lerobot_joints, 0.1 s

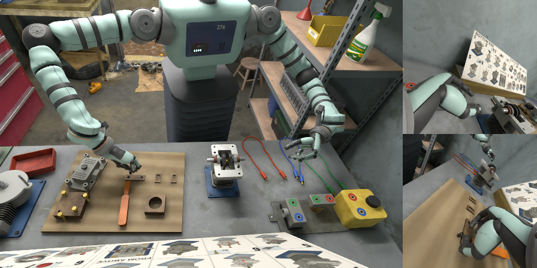R joints 39 92 -65 105 134 -35 -55, 400 -367 41, 0 0 -100, 52 85 0, 10, tips 14 24 91, 15 56 92, 6 37 62. L joints 34 43 -24 85 130 -50 24, 542 134 157, -20 -95 -26, -98 21 0, 12, tips 13 -22 104, 13 -56 105, 5 -37 62. Torso joints 258. Base. Camera 871 -292 678, -65 24 -72, 29 96 6
{"right_j1.pos": 39.1, "right_j2.pos": 91.7, "right_j3.pos": -65.3, "right_j4.pos": 104.9, "right_j5.pos": 134.1, "right_j6.pos": -34.6, "right_j7.pos": -55.1, "right_grip.pos": 12, "right_thumb_x.pos": 14.4, "right_thumb_y.pos": 24.0, "right_thumb_z.pos": 90.6, "right_index_x.pos": 14.6, "right_index_y.pos": 55.6, "right_index_z.pos": 91.9, "right_middle_x.pos": 5.6, "right_middle_y.pos": 36.6, "right_middle_z.pos": 62.2, "left_j1.pos": 33.6, "left_j2.pos": 43.3, "left_j3.pos": -24.3, "left_j4.pos": 85.1, "left_j5.pos": 130.4, "left_j6.pos": -50.4, "left_j7.pos": 23.9, "left_grip.pos": 14, "left_thumb_x.pos": 12.7, "left_thumb_y.pos": -22.3, "left_thumb_z.pos": 104.2, "left_index_x.pos": 12.9, "left_index_y.pos": -56.4, "left_index_z.pos": 105.3, "left_middle_x.pos": 5.5, "left_middle_y.pos": -36.6, "left_middle_z.pos": 62.4, "t1.pos": 257.9, "forward.pos": 0.0, "left.pos": 0.0, "turn_left.pos": 0.0}

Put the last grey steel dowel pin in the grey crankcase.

{"right_j1.pos": 39.4, "right_j2.pos": 91.6, "right_j3.pos": -65.4, "right_j4.pos": 105.1, "right_j5.pos": 133.7, "right_j6.pos": -34.6, "right_j7.pos": -54.6, "right_grip.pos": 12, "right_thumb_x.pos": 14.7, "right_thumb_y.pos": 23.9, "right_thumb_z.pos": 90.3, "right_index_x.pos": 14.6, "right_index_y.pos": 55.7, "right_index_z.pos": 92.0, "right_middle_x.pos": 5.6, "right_middle_y.pos": 36.4, "right_middle_z.pos": 61.5, "left_j1.pos": 33.6, "left_j2.pos": 43.3, "left_j3.pos": -24.3, "left_j4.pos": 85.0, "left_j5.pos": 130.4, "left_j6.pos": -50.4, "left_j7.pos": 23.9, "left_grip.pos": 15, "left_thumb_x.pos": 12.9, "left_thumb_y.pos": -22.4, "left_thumb_z.pos": 104.4, "left_index_x.pos": 12.5, "left_index_y.pos": -56.0, "left_index_z.pos": 105.1, "left_middle_x.pos": 5.4, "left_middle_y.pos": -36.6, "left_middle_z.pos": 62.6, "t1.pos": 257.8, "forward.pos": 0.0, "left.pos": 0.1, "turn_left.pos": 0.0}
